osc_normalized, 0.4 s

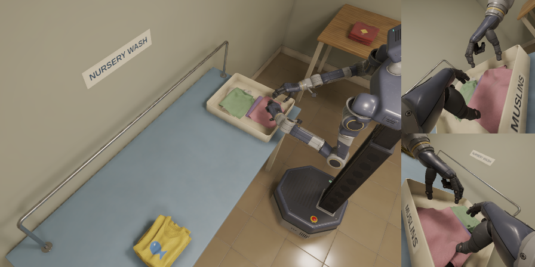R 478 -84 915, 40 33 -86, 66 55 52, 80, tips 15 -1 125, 24 95 125, 7 95 125, -10 40 66, -21 39 59. L 479 47 908, 45 -31 -84, -52 67 -53, 80, tips 15 1 125, 24 -95 126, 7 -94 125, -10 -40 66, -22 -39 60. Base. Camera 206 1297 2218, 32 -52 -79, -83 -55 3

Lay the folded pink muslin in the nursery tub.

[0.028, -0.049, 0.257, -0.073, 0.067, 0.000, -0.74, 0.000, 0.000, 0.000, 0.000, 0.000, 0.000, 0.000, 0.000, 0.000, 0.000, 0.000, 0.000, 0.000, 0.000, 0.000, 0.021, 0.079, 0.264, 0.056, 0.048, -0.014, -0.74, 0.000, 0.000, 0.000, 0.000, 0.000, 0.000, 0.000, 0.000, 0.000, 0.000, 0.000, 0.000, 0.000, 0.000, 0.000, 0.000, 0.000, 0.000]
